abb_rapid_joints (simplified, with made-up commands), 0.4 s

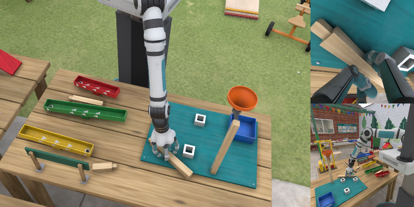R joints -42 78 75 28 16 -57, 512 448 36, 8 25 -97, 29 92 26, 42, tips 0 28 100, 20 -6 150, 20 23 151, -19 21 151, -19 -6 149. Torso joints 815. Base. Camera 1148 638 1193, -58 -24 -78, -45 89 6
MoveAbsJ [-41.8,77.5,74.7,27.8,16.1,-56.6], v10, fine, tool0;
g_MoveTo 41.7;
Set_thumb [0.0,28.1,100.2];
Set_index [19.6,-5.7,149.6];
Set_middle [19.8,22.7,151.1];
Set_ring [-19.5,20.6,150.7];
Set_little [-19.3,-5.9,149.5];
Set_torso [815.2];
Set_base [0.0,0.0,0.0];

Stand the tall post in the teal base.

MoveAbsJ [-41.5,72.8,77.4,27.9,20.3,-50.5], v100, fine, tool0;
g_MoveTo 27.1;
Set_thumb [0.0,28.0,100.4];
Set_index [5.9,-2.3,143.7];
Set_middle [9.0,17.9,148.2];
Set_ring [-8.5,15.9,146.8];
Set_little [-5.9,-3.2,143.7];
Set_base [0.1,0.1,0.0];
